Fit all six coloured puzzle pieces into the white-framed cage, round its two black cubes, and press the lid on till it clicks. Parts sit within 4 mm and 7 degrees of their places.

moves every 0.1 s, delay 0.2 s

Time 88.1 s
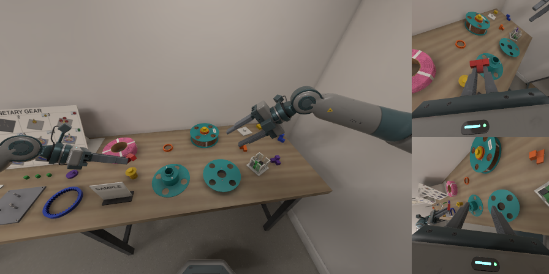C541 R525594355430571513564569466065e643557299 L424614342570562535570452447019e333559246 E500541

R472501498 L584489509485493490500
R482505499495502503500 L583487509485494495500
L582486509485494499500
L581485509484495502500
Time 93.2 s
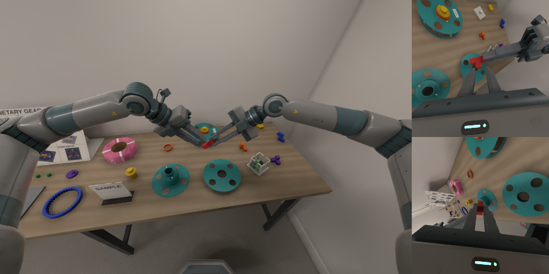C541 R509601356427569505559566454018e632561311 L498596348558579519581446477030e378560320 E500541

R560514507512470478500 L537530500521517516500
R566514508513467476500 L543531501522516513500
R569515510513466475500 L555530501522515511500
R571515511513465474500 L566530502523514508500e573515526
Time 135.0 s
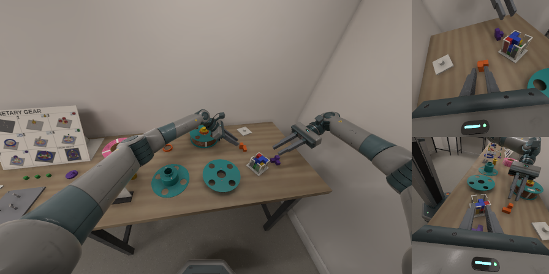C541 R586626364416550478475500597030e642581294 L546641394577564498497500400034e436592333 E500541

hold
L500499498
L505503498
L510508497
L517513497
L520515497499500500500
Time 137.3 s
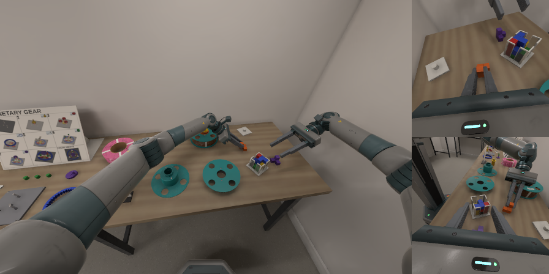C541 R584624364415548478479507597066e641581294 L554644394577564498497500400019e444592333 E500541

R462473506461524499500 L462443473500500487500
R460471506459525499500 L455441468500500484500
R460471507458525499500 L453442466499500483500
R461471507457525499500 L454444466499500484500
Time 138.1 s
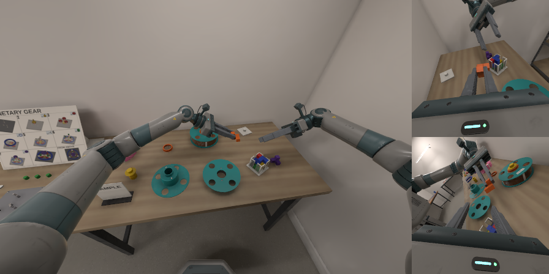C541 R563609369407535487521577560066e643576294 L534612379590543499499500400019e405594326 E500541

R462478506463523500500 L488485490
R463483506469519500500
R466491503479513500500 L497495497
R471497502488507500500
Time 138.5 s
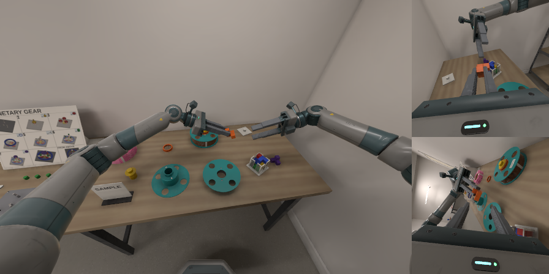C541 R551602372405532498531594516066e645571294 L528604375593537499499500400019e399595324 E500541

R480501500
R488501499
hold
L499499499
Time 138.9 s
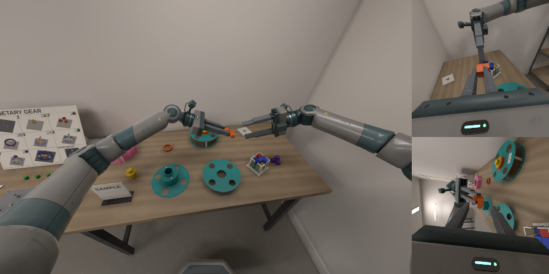C541 R543601373405532501532595500066e644570295 L527604375593536499499500400019e399595323 E500541

hold
hold
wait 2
L499499499
hold
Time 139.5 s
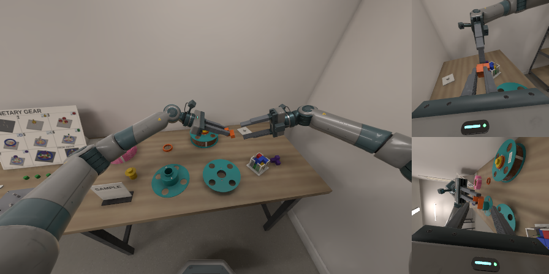C541 R542601372405532501532595499066e643571295 L527604375593536499499500400019e399595323 E500541

hold
R493501499500500500464
R487504499 L499499499
R479507499
R474508499
R475507499
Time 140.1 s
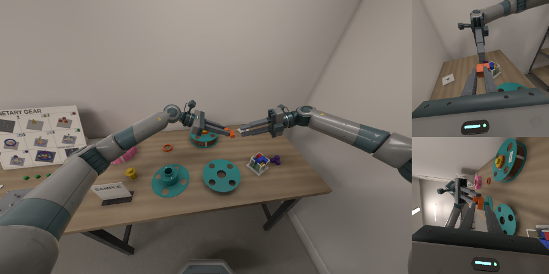C541 R539602372405532501532595499030e642571296 L527604375593536499499500400019e399595323 E500541

R480506499
R487503499
hold
hold
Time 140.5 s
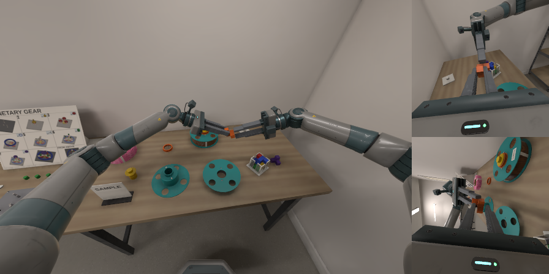C541 R533604373405532501532595499030e640573299 L527604375593536499499500400019e399595323 E500541

L499499499
hold
hold
R499499499500500500485
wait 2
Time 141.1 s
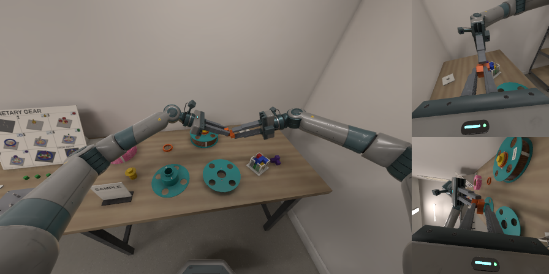C541 R532605373405532501532595499021e640573299 L527604375593536499499500400019e399595323 E500541

hold
hold
R499499498501500500494
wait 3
R499499499 L499499499500500499511
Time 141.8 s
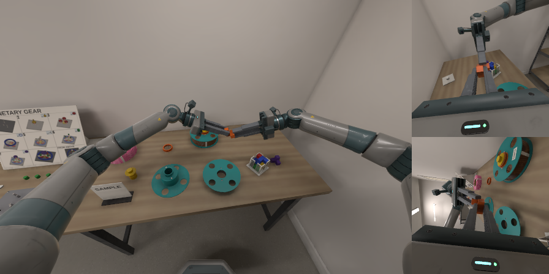C541 R532605373405532501532595500019e640573299 L527604375593536499499500400019e399595323 E500541

hold
hold
hold
hold
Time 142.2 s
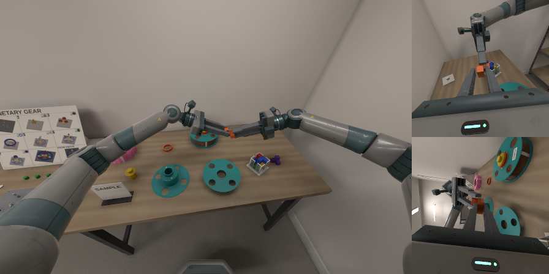C541 R532605372405532501532595500019e640573299 L527604375593536499499500400030e399596323 E500541

L495497499
L488495499
L476490499
R499499499500499500500 L465486499
R500499497502497499500 L459483498
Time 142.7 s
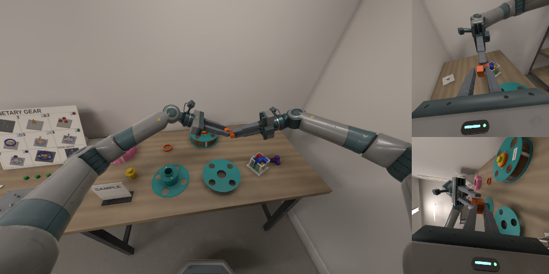C541 R532605373405532501532595500019e640573299 L525603375593536499499500400030e397595322 E500541

R502500496505493498500 L459483498
R506502493510486495500 L467486498
R510505491515478492500 L476490499
R514507489520472489500e479489525 L486494499
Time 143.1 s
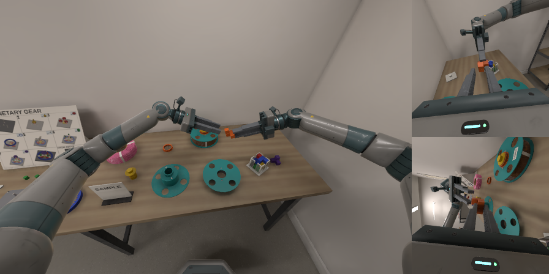C541 R533605372406533498533594504019e639573300 L514599375593536499499500400030e389593319 E500541

R517509488523467488500e476485527 L493497499
R519510487525465487500
R521510487526464487500
R521510487526464486500
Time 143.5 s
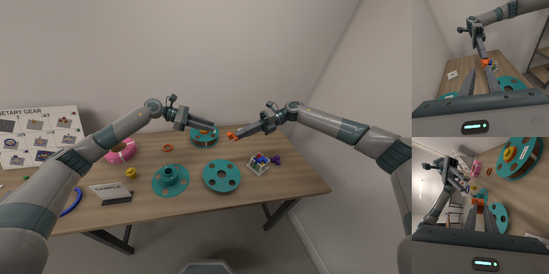C541 R537607369413545480537587533019e633569307 L509597375593536499499500400030e386592318 E500541

R522510488526463486500
R522510490526463486500
R522510491526463486500
R523510492526464486500
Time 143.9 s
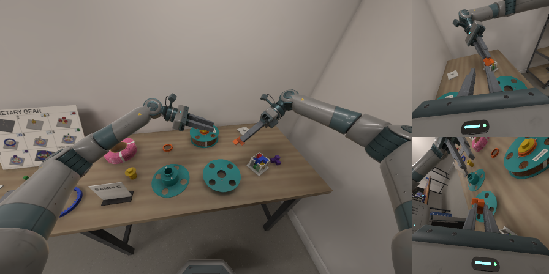C541 R544611365432564465528568568019e628564313 L509597375593536499499500400030e386592318 E500541

R523510493526464486500
R524509494526464487500
R523508495526464487500e500481501
R523508496526464487500e504484498
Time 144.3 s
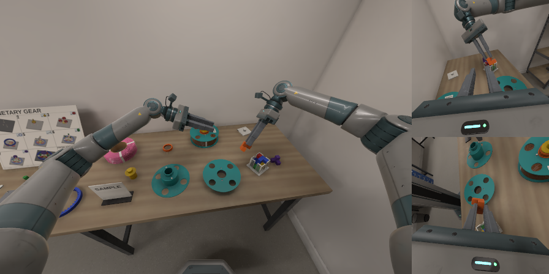C541 R551614363457583464505542590019e626559315 L509597375593536499499500400030e387592318 E500541

R522508497526464486500e505484496
R522507498526464486500
R521508498525465487500
R518511499522469489500
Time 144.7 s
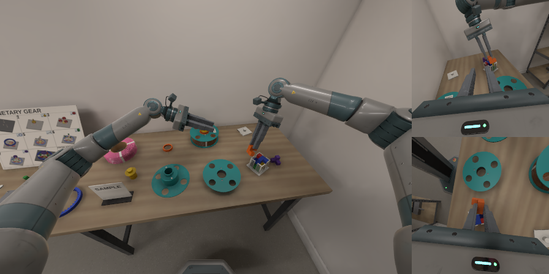C541 R558617362481596477473517595019e628554313 L509597375593536499499500400030e387592318 E500541

R514516499517475491500
R508518499511484494500
R504517499
R501512499
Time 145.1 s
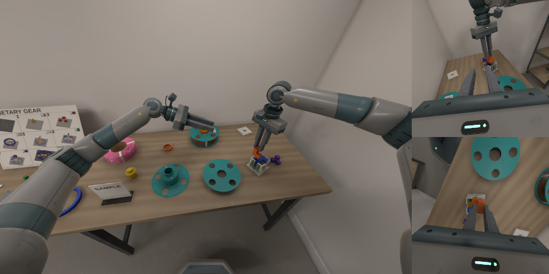C541 R563621362498600497445502584019e631553311 L509597375593536499499500400030e387592318 E500541

R500506499501499500500
hold
hold
hold
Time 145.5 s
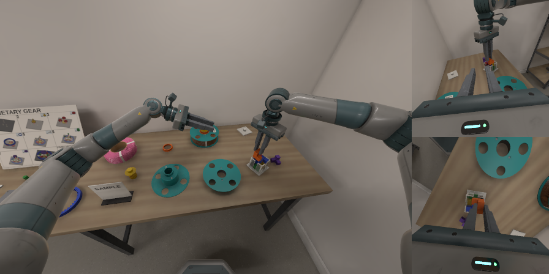C541 R564625362500600500441500581019e632554310 L509597375593536499499500400030e387592318 E500541

R499500499
R499502499
R499504499
R499506499
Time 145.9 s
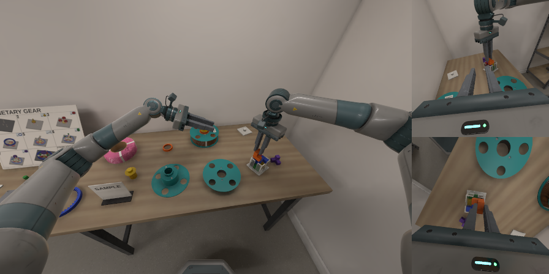C541 R564625362499600500441500581019e632555310 L509597375593536499499500400030e387592318 E500541

R499507499
R499507499
R499507499
R499507499
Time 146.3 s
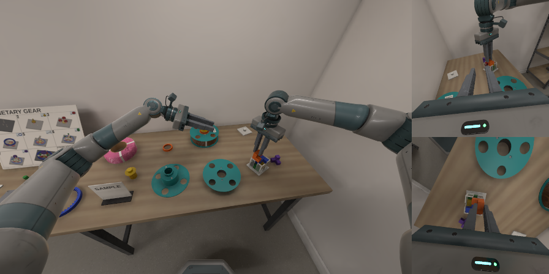C541 R564627362500600500441500581019e632556310 L509597375593536499499500400030e387592318 E500541

R499506499
R499506499
R499506499
R500507499
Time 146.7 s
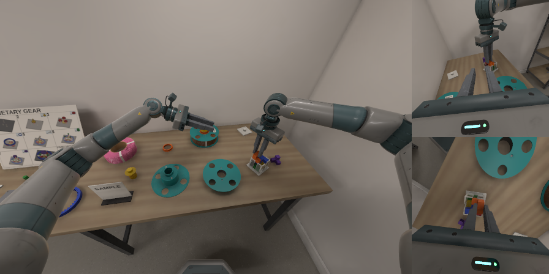C541 R564630362500600500441500581019e632557310 L509597375593536499499500400030e387592318 E500541

R500507499
R500507499
R499506499
R499506499
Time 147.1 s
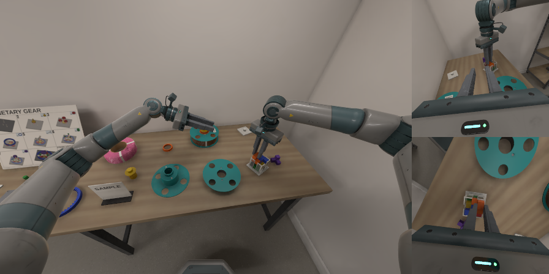C541 R564632362499600500441500581019e632558310 L509597375593536499499500400030e387592318 E500541

R499505499
R499505499
hold
R500502499
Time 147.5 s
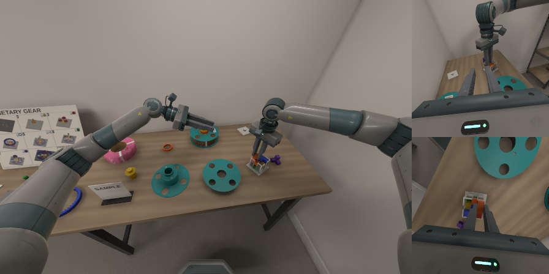C541 R564634362500600500441500581019e631559310 L509597375593536499499500400030e387592318 E500541

R500501499
hold
hold
hold
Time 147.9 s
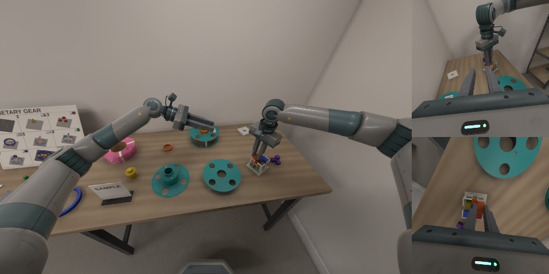C541 R564635362499600500441500581019e631560310 L509597375593536499499500400030e387592318 E500541

hold
hold
R500500499
hold
hold
R500500499500501500517 L500499499500500500536
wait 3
R500495499 L502500498500500501500
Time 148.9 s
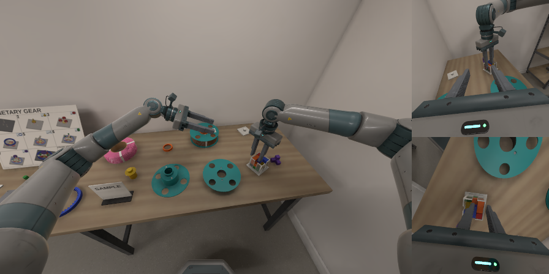C541 R564635362499600500442500581036e631560310 L509597375593536499499500400066e387592318 E500541

R500490499 L507502498
R503480499 L517506497500499502500
R510469499 L531512496500499504500
R523460499e513480489 L545518495500498506500
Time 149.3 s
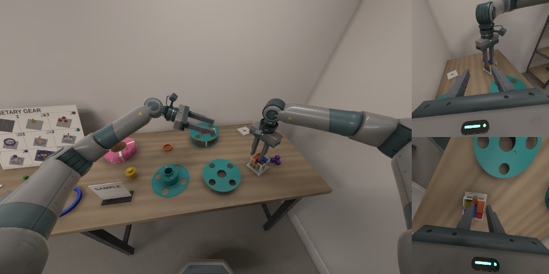C541 R564633362499600500442500581036e632559310 L511597375593537499499500400066e388592319 E500541

R540455499e520477480 L559522494500498507500
R553453499e525478474 L567526493499497508500
R561452499e526479471 L572528492499497509500
R563451499 L573527492500496509500
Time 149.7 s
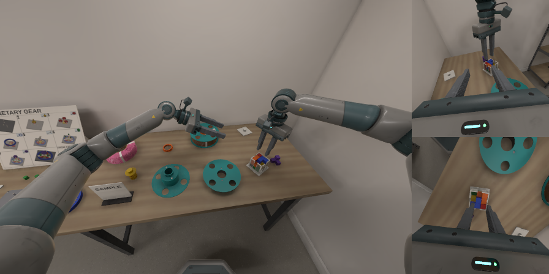C541 R574622362499600500442500581036e637553305 L527605374590543501501500400066e398592324 E500541

R564451498 L573526492500496509500
R563452498 L573525492500496509500
R561453498 L573526492500496509500
R556457499 L574525493500496509500
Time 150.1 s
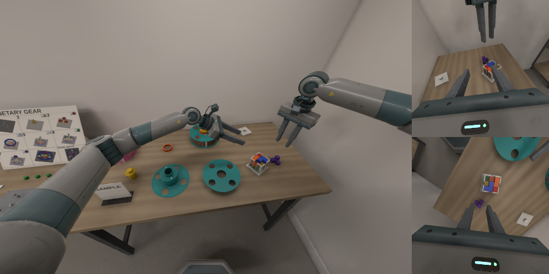C541 R593607362499600500442499581036e645547294 L549613372586551503505499400066e416589332 E500541

R549462499 L574526493500496509500e578488511
R538470499 L571527493500497509500
R527478499 L566531493500497508500
R516485498 L556535494500497507500
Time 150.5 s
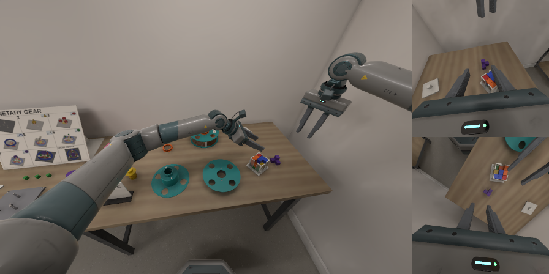C541 R609595362499600500442499581036e649544288 L572622370580559506508499400066e438585335 E500541

R508492499 L543537496
L530534498501498503500
R500498499 L518527499
L509518499
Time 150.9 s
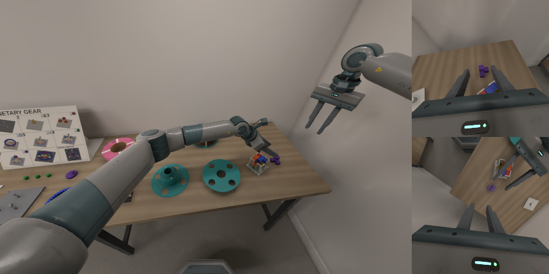C541 R613592362499600500442499581036e649543287 L588633368576564508510499401066e456587333 E500541

L504509499
L501503499500500500500
hold
hold
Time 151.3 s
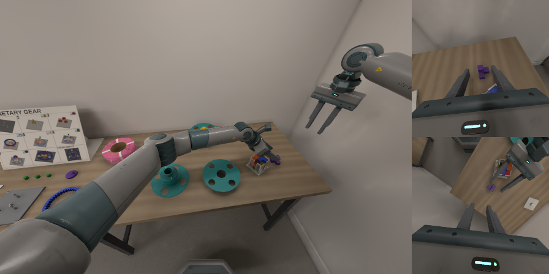C541 R614591362499600500442500581036e649543287 L591637368576565508511500401066e460589332 E500541

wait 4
R498498499
hold
hold
L504502499500500500468
L509506500
L516511501501500499500
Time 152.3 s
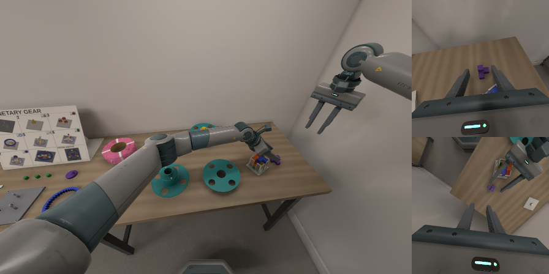C541 R613591362499600500442500581036e649543287 L591638368576565508511500401066e460589332 E500541

L519514501
L518514501
L515511501
L509507500
